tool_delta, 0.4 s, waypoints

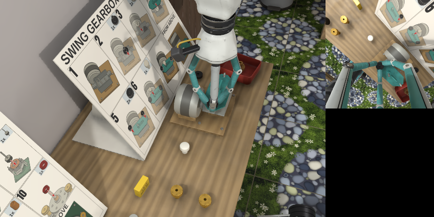R 76 560 509, 0 100 0, 10 0 99, 18, tips 0 -15 199, 13 7 199, -13 9 199. Camera 648, -5 75 66, 100 6 0

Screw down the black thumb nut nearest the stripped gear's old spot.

R500500500500500619485t500518493i476490490m521485490
